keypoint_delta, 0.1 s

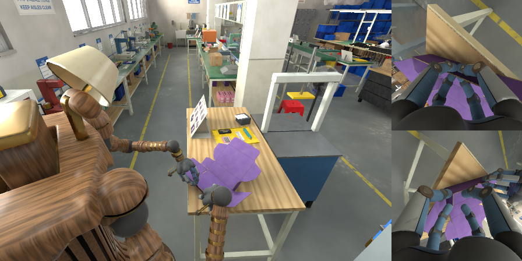R 84 881 663, -8 82 56, 15 -55 82, 40, tips 0 -30 179, 30 0 179, 0 30 179, -30 0 179. L -11 957 849, 47 82 -33, -85 52 8, 3, tips 0 11 177, 11 1 177, 0 -11 176, -11 -3 177. Base. Camera 1019, 0 54 84, 100 0 0

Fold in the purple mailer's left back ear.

R475503542520508482513509494t500500501i500500500m500500500r500500500 L502503500502499499494504500t500489494i469490475m500530478r531502477 B500500500
